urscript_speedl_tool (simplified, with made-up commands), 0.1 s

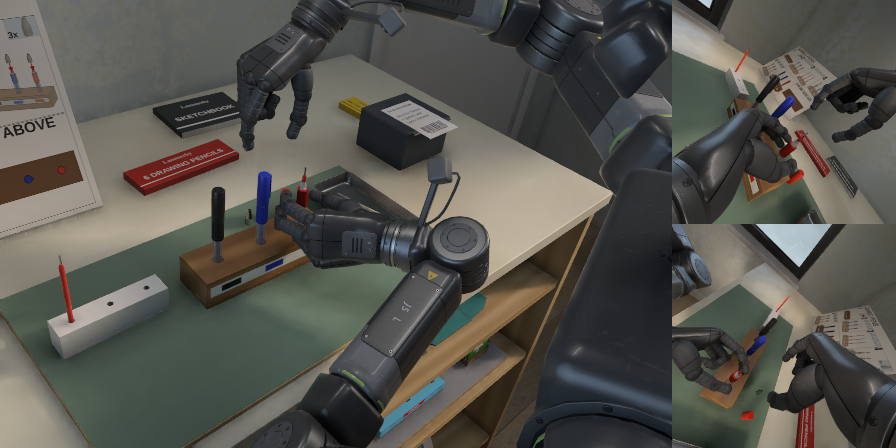R -35 409 721, -5 100 -3, -75 -6 -66, 35, tips 15 13 125, 15 82 126, 6 43 75, -10 40 66, -21 40 59. L 13 483 689, -48 21 85, 87 0 49, 25, tips 15 -26 125, 23 -66 125, 6 -67 125, -10 -40 66, -22 -39 60. Base. Camera 1376, 7 60 80, 99 -12 0

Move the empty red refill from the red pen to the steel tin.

right: speedl(in_tool([0.122, -0.038, 0.012, -0.07, 0.01, -0.04]), a=5)
right: rq_move(197)
right: set_thumb([0.000, 0.019, 0.001])
right: set_index([0.000, -0.021, 0.002])
right: set_middle([0.000, 0.000, 0.000])
right: set_ring([0.000, 0.000, 0.000])
right: set_little([0.000, 0.000, 0.000])
left: speedl(in_tool([0.000, 0.000, 0.000, 0.00, 0.00, 0.00]), a=5)
left: rq_move(187)
left: set_thumb([0.000, 0.000, 0.000])
left: set_index([0.000, 0.000, 0.000])
left: set_middle([0.000, 0.000, 0.000])
left: set_ring([0.000, 0.000, 0.000])
left: set_little([0.000, 0.000, 0.000])
set_base([0.000, 0.000, 0.00])
